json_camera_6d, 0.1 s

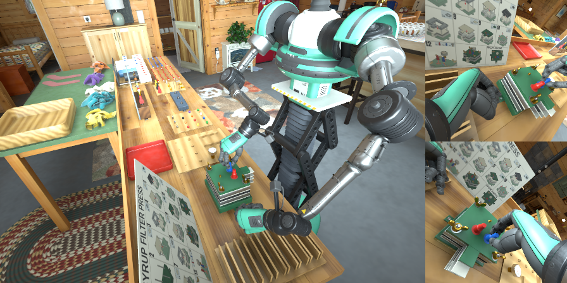R 66 89 891, -7 77 63, -90 22 -37, 5, tips 16 34 124, 24 54 126, 6 55 126, -10 43 56, -22 42 51. L 108 220 770, 1 -2 100, 96 -27 -1, 0, tips 21 -44 80, 17 -47 124, 7 -44 74, -10 -40 66, -22 -38 60. Base. Camera 719, -5 -81 -58
{"right": {"position": [0.066, 0.089, 0.891], "rotation": [0.424, 0.596, -0.682, -0.903, 0.220, -0.369], "gripper": 0.005, "thumb": [0.016, 0.034, 0.124], "index": [0.024, 0.054, 0.126], "middle": [0.006, 0.055, 0.126], "ring": [-0.010, 0.043, 0.056], "little": [-0.022, 0.042, 0.051]}, "left": {"position": [0.108, 0.220, 0.770], "rotation": [-0.269, -0.963, -0.019, 0.963, -0.269, -0.011], "gripper": 0.000, "thumb": [0.021, -0.044, 0.080], "index": [0.017, -0.047, 0.124], "middle": [0.007, -0.044, 0.074], "ring": [-0.010, -0.040, 0.066], "little": [-0.022, -0.038, 0.060]}, "base": [0.000, 0.000, 0.000]}

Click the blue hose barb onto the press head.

{"right": {"position": [0.066, 0.091, 0.891], "rotation": [0.424, 0.596, -0.682, -0.903, 0.221, -0.368], "gripper": 0.000, "thumb": [0.016, 0.046, 0.120], "index": [0.022, 0.048, 0.123], "middle": [0.005, 0.047, 0.122], "ring": [-0.010, 0.043, 0.056], "little": [-0.021, 0.042, 0.051]}, "left": {"position": [0.108, 0.220, 0.771], "rotation": [-0.269, -0.963, -0.019, 0.963, -0.269, -0.011], "gripper": 0.000, "thumb": [0.022, -0.044, 0.080], "index": [0.018, -0.048, 0.124], "middle": [0.007, -0.044, 0.074], "ring": [-0.010, -0.040, 0.067], "little": [-0.022, -0.038, 0.060]}, "base": [0.000, 0.000, 0.000]}
